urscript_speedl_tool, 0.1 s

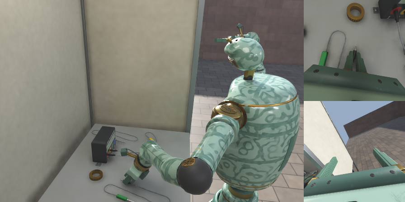R 416 247 1516, -99 7 9, 10 16 98, 110. L -83 718 787, -48 85 21, 41 1 91, 10. Base. Camera 735, 1 41 91, 100 -3 0

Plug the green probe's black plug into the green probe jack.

speedl(in_tool([0.000, 0.000, 0.000, 0.00, 0.00, 0.00]), a=5) # right
rq_move(0) # right
speedl(in_tool([0.042, 0.000, -0.064, 0.00, 0.00, 0.00]), a=5) # left
rq_move(255) # left
set_base([0.000, 0.000, 0.00])
